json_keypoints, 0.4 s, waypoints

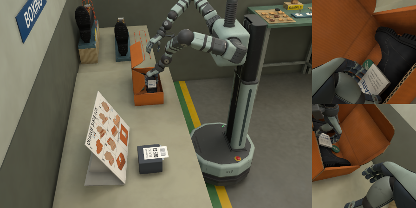R 488 -241 947, 15 10 -98, 85 49 18, 67, tips 13 -1 104, 18 79 106, 4 79 105, -11 79 102. L 530 -3 838, 0 1 -100, -100 8 0, 50, tips 13 -6 105, 18 -68 105, 4 -69 106, -11 -68 102. Base. Camera 667 1693 1890, -8 -81 -58, -99 11 -1
{"right": {"points": [469.9, -252.9, 1064.5, 451.3, -262.1, 938.5, 525.4, -219.4, 954.5], "thumb": [12.8, -0.7, 104.3], "index": [17.9, 78.6, 105.6], "middle": [3.7, 79.3, 105.4], "ring": [-10.5, 79.2, 102.2]}, "left": {"points": [529.7, -3.5, 957.5, 494.6, 0.1, 837.6, 564.5, -5.2, 837.5], "thumb": [12.5, -6.0, 104.6], "index": [17.8, -68.4, 105.2], "middle": [3.6, -69.1, 105.6], "ring": [-10.6, -67.9, 102.1]}, "base": [0.0, 0.0, 0.000]}

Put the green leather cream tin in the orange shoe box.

{"right": {"points": [470.5, -253.2, 1064.5, 451.9, -262.2, 938.5, 525.9, -219.7, 954.5], "thumb": [12.9, 0.0, 104.4], "index": [17.9, 78.0, 105.5], "middle": [3.8, 78.8, 105.4], "ring": [-10.5, 79.4, 102.3]}, "left": {"points": [529.7, -2.5, 951.9, 501.6, 0.6, 831.9, 557.4, -3.7, 831.8], "thumb": [13.3, -23.0, 103.5], "index": [16.9, -58.9, 104.1], "middle": [3.2, -63.4, 103.9], "ring": [-10.5, -66.6, 102.0]}, "base": [-0.1, 0.1, 0.000]}
